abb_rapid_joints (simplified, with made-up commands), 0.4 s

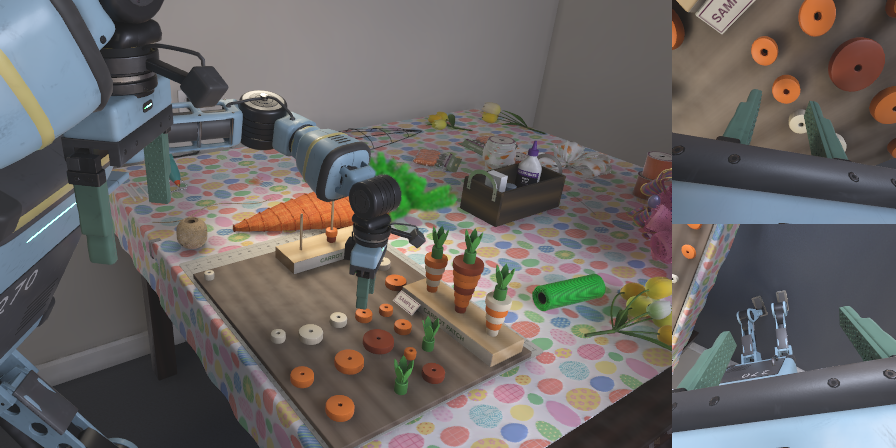R joints 159 43 -81 103 -50 115 -109, 378 -210 455, 0 0 -100, 0 -100 0, 110. L joints 120 42 -103 83 93 -78 32, 581 277 69, -1 -1 -100, -16 -99 1, 47. Torso joints 375. Base. Camera 610 -663 704, -9 88 -46, 99 12 5
T_ROB_R: MoveAbsJ [158.5,43.3,-81.3,103.4,-50.5,115.1,-108.5], v10, fine, tool0;
T_ROB_R: g_MoveTo 110.0;
T_ROB_L: MoveAbsJ [120.3,41.9,-103.5,83.2,92.9,-77.6,31.5], v10, fine, tool0;
T_ROB_L: g_MoveTo 46.5;
Set_torso [375.2];
Set_base [0.0,0.0,0.0];

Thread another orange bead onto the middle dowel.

T_ROB_L: MoveAbsJ [119.9,41.9,-103.5,83.4,92.3,-76.7,32.7], v20, fine, tool0;
